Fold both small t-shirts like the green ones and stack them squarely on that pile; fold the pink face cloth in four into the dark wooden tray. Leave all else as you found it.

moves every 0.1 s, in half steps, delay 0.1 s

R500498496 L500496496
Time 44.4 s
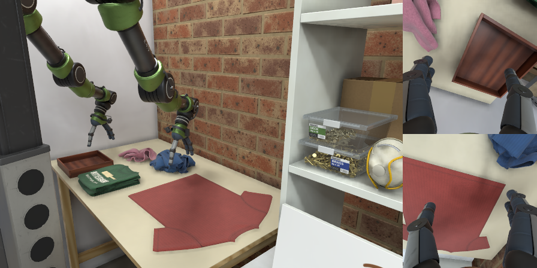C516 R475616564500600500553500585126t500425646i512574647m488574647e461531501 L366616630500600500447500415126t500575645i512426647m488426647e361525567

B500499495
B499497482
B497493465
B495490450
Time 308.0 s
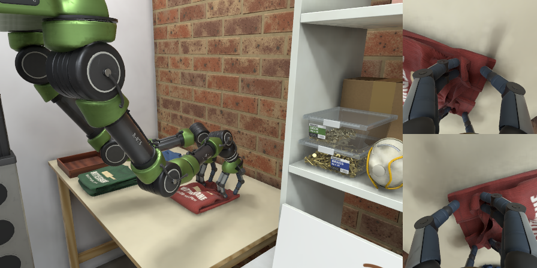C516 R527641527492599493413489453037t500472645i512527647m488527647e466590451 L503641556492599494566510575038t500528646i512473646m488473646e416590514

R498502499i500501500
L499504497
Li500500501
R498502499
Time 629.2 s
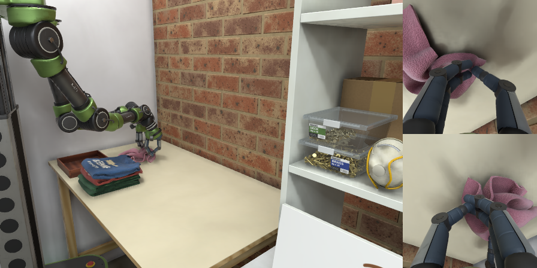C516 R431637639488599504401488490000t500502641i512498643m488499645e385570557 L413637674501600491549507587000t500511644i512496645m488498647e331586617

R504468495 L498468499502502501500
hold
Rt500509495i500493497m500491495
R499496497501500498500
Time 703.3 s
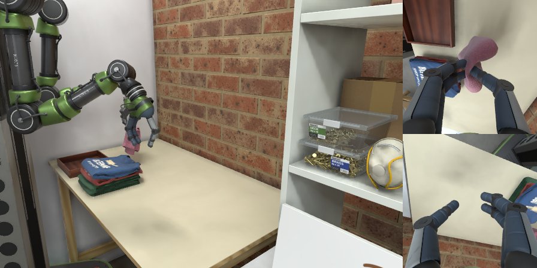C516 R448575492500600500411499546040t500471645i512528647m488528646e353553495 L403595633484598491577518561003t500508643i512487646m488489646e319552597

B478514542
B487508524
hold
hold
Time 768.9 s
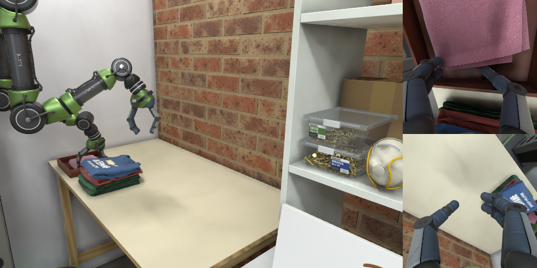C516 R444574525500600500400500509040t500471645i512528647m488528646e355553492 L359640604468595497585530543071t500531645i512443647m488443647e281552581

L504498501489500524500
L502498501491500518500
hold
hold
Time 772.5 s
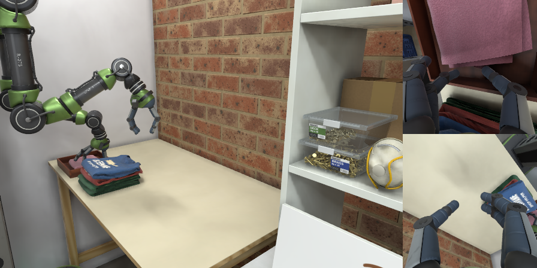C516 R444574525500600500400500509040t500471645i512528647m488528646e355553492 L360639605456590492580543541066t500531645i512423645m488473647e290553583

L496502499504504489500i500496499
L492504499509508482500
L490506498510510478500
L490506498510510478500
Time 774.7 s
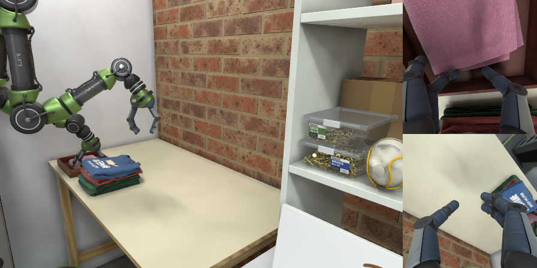C516 R444574525500600500400500509040t500471645i512528647m488528646e355553492 L358641605485599507592511537068t500531645i512417643m488474646e272550580

hold
hold
hold
Lm500489501
hold
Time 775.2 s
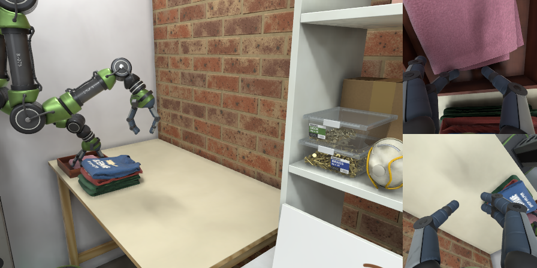C516 R444574525500600500400500509040t500471645i512528647m488528646e355553492 L358641605484599507592512537068t500530645i512417643m488473646e273550580

hold
Lm500494500
hold
hold
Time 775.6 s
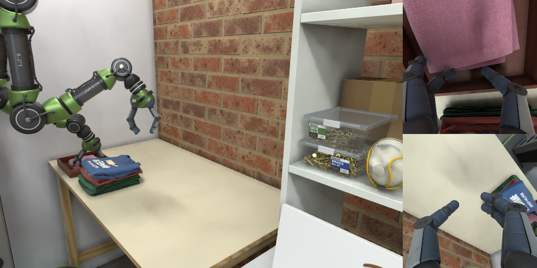C516 R444574525500600500400500509040t500471645i512528647m488528646e355553492 L359641605485599507592512537072t500530645i512417643m488465646e273550580

hold
hold
hold
hold
L496504499501500498500
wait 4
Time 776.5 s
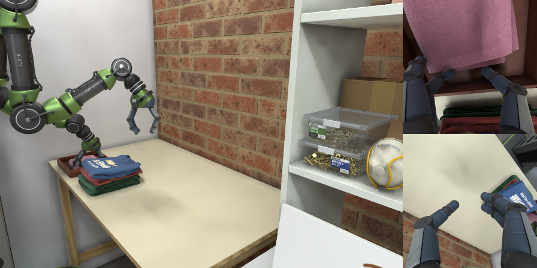C516 R444574525500600500400500509040t500471645i512528647m488528646e355553492 L358641605486599507592511537072t500530645i512417643m488464646e272550580

hold
Li500488492m500483500
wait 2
Li500496497
hold
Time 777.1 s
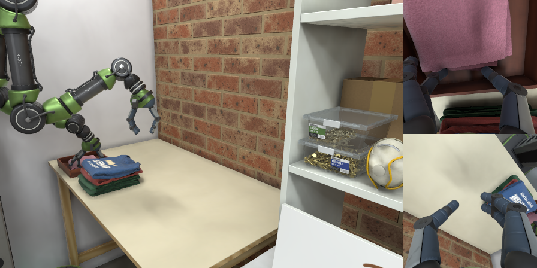C516 R444574525500600500400500509040t500471645i512528647m488528646e355553492 L358641605486599507592511537085t500530645i512406636m488451647e272550580

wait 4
L499504502
L503504503
L506504507
L506504507501500498500t500504501
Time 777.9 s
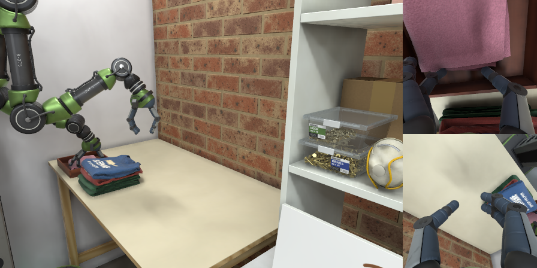C516 R444574525500600500400500509040t500471645i512528647m488528646e355553492 L359641605486599507592511537086t500530645i512406635m488449646e272550580

L508502507t500506501
L508502507t500508501
L508504507t500510501
L506504507
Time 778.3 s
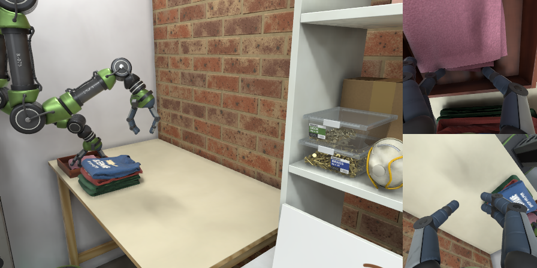C516 R444574525500600500400500509040t500471645i512528647m488528646e355553492 L360641606487599507592510537090t500533645i512406635m488447646e273550580

L504504506t500507501
Lt500504502
L501504503502500501500t500501502
Lt500498501
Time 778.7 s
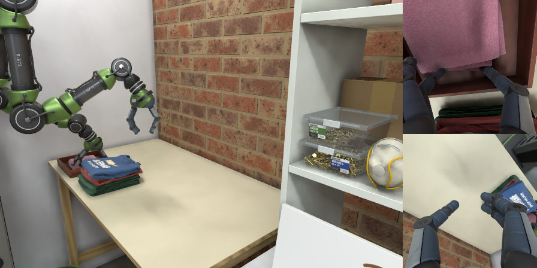C516 R444574525500600500400500509040t500471645i512528647m488528646e355553492 L361641607487599507592509537092t500535646i512406635m488447646e274551580

Lt500496500
Lt500496499
Lt500496498
Lt500496498m500491501
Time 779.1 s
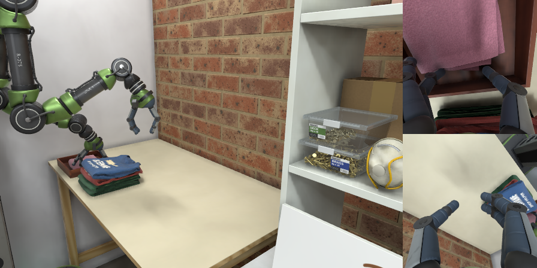C516 R444574525500600500400500509040t500471645i512528647m488528646e355553492 L362641607487599508592509537089t500532646i512406635m488446646e275551580

Lt500498498
Lt500501499m500491500
Lt500504501
hold
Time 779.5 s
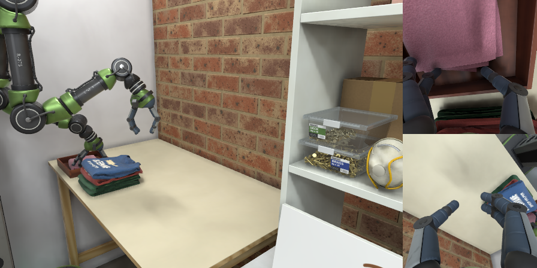C516 R444574525500600500400500509040t500471645i512528647m488528646e355553492 L361642607486599508592510537090t500529644i512406635m488439647e275551580

Lt500505502
Lt500507503
L498502499t500508503
Lt500509503
Lt500510502
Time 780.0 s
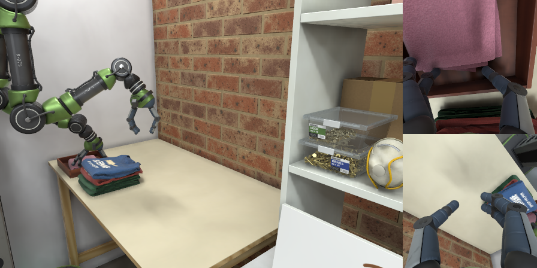C516 R444574525500600500400500509040t500471645i512528647m488528646e355553492 L361641607487599508592509537093t500531646i512406635m488437647e275551580

Lt500510501
Lt500509499
Lt500507498
Lt500504497
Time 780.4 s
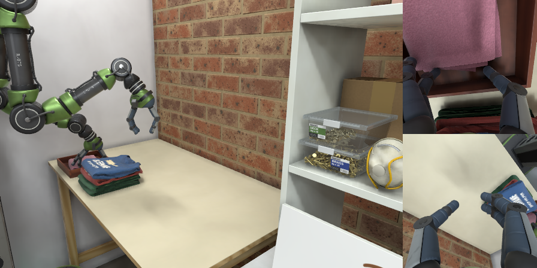C516 R444574525500600500400500509040t500471645i512528647m488528646e355553492 L361641607487599508592509537097t500535647i512406635m488437647e274551580

Lt500499498
Lt500495499
L498496499t500492500
L498488499
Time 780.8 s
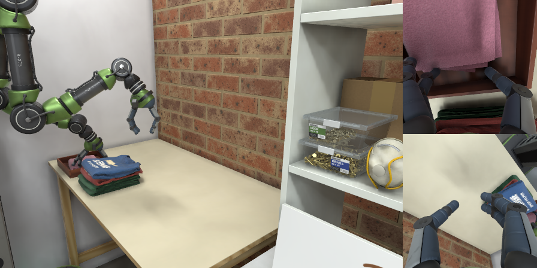C516 R444574525500600500400500509040t500471645i512528647m488528646e355553492 L361642607487599508592509537098t500536644i512406635m488436646e275551580

L498478499
L498470499
L498460499
L498454499
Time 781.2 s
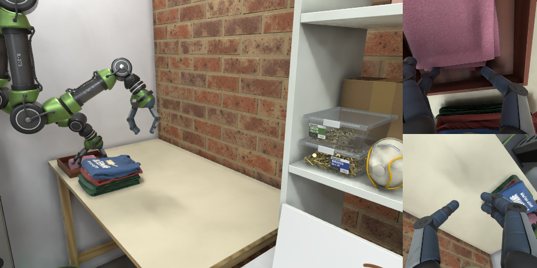C516 R444574525500600500400500509040t500471645i512528647m488528646e355553492 L361640607487599508592510537091t500529644i512406635m488436646e274550580

L498464499
hold
hold
hold
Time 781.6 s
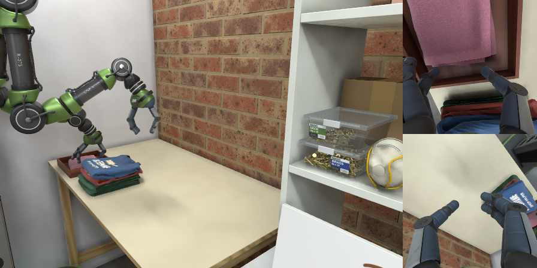C516 R444574525500600500400500509040t500471645i512528647m488528646e355553492 L361633607487599508592509537091t500529644i512406635m488436646e272550580

hold
hold
L497486501500498500500t500511502i500508505m500509501
L497474503500496500500t500532501i500532511m500504500
L494464504501494498500t500537501i500524510m500495500
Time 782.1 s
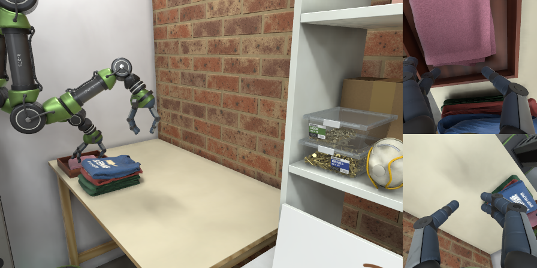C516 R444574525500600500400500509040t500471645i512528647m488528646e355553492 L361632607486599508592510538092t500534645i512409638m488440647e272550580

L492458504501494498500t500535500i500511506m500488500
L492454505503492499500m500488500
L491452507503490499500t500510499m500492500
L490448509503488499500
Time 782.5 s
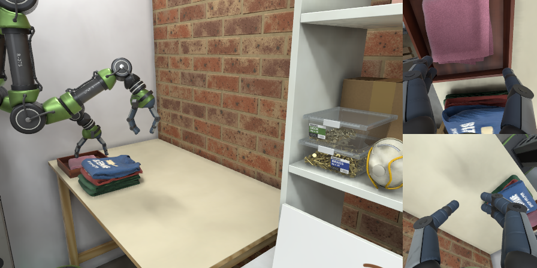C516 R444574525500600500400500509040t500471645i512528647m488528646e355553492 L360625608487599508591509541126t500573646i512426646m488429647e269549579

L488446510501484498500
L483442511499482497500t500501500
L479442509499480497500
L477440511497478497500
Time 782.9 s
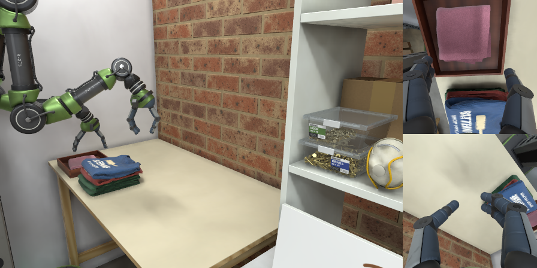C516 R444574525500600500400500509040t500471645i512528647m488528646e355553492 L358617610487599507587507549126t500575645i512426646m488426647e267548578

L474442512498476495500
L472446513496476494500
L472450513496476494500
L472454513495476496500
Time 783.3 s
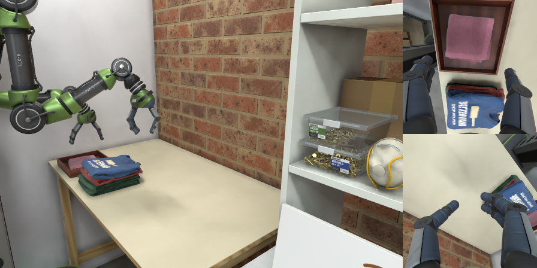C516 R444574525500600500400500509040t500471645i512528647m488528646e355553492 L354607612490599504580506560126t500575646i512426646m488426647e264547575

L472458511493476495500
L473464509493476495500
L473470509495478496500
L476474508495480496500
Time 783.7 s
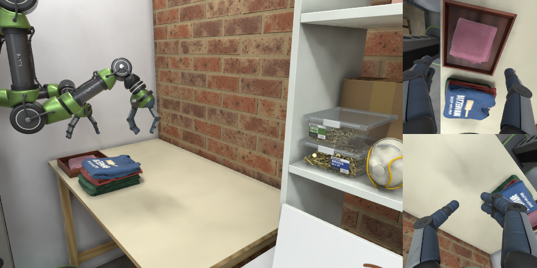C516 R444574525500600500400500509040t500471645i512528647m488528646e355553492 L350601614492600499571506570126t500575646i512426646m488426647e261546572

L478476507495482496500
L485484505
hold
L496498500500496500500
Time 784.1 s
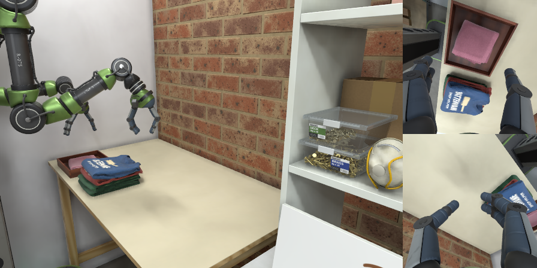C516 R444574525500600500400500509040t500471645i512528647m488528646e355553492 L347597615495600496564507576126t500575646i512426646m488426647e260545569

hold
hold
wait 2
Rt500491500i500509500m500509501
Rt500483500i500517500m500517501
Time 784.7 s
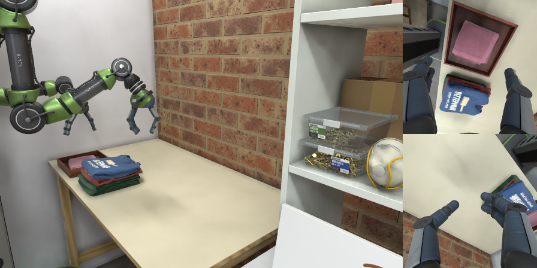C516 R444574525500600500400500509040t500471645i512528647m488528646e355553492 L347597615495600496563507577126t500575646i512426646m488426647e260545569

Rt500476500i500525500m500524500
Rt500473500i500528500m500527500
Rt500473500i500528500m500524500
Rt500478500i500523499m500523499
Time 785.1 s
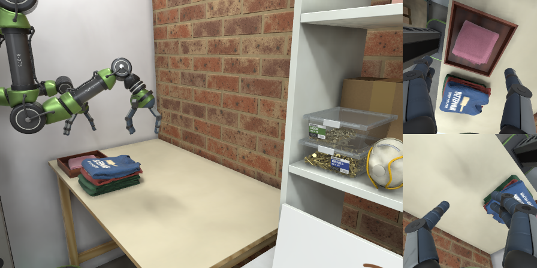C516 R444574525500600500400500509085t500448646i512551647m488550647e355553492 L347597615495600496563507577126t500575646i512426646m488426647e260545569

Rm500515499
Rt500493499m500509499
Ri500502500
hold
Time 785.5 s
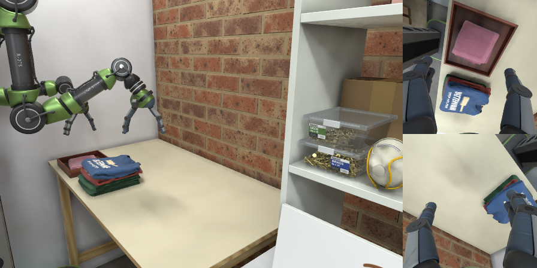C516 R444574525500600500400500509126t500426646i512573646m488573646e355553492 L347597615495600496563507577126t500575646i512426646m488426647e260545569

hold
hold
hold
hold
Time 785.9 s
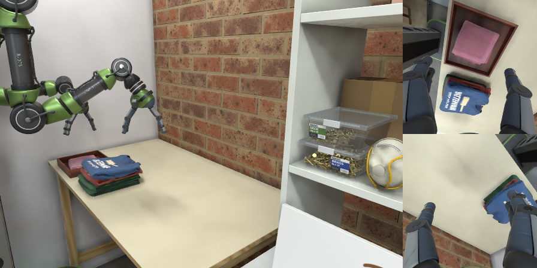C516 R444574525500600500400500509126t500425645i512574647m488574646e355553492 L347597615495600496563507577126t500575646i512426646m488426647e260545569

hold
hold
hold
hold
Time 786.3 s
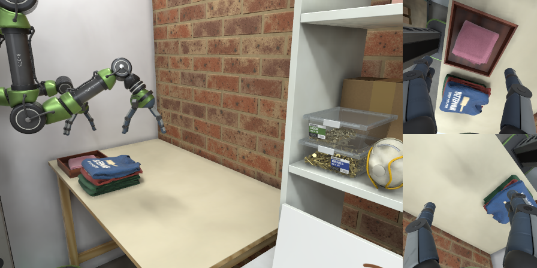C516 R444574525500600500400500509126t500425645i512574647m488574646e355553492 L347597615495600496563507577126t500575646i512426646m488426647e260545569

done
